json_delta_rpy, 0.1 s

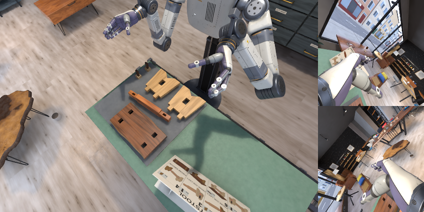R 559 -178 454, 83 55 -9, 54 -84 -10, 96, tips 15 -12 123, 21 106 124, 4 106 125, -13 107 122, -28 104 102. L 542 285 507, 94 -31 -16, -31 -95 -1, 96, tips 15 12 123, 21 -106 124, 4 -106 125, -13 -107 122, -28 -104 102. Base. Camera 837 452 946, -26 -39 -88, -71 70 -10

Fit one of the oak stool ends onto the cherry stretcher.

{"base": {"forward": 0.0, "left": 23.6, "turn_left": 0.1}}
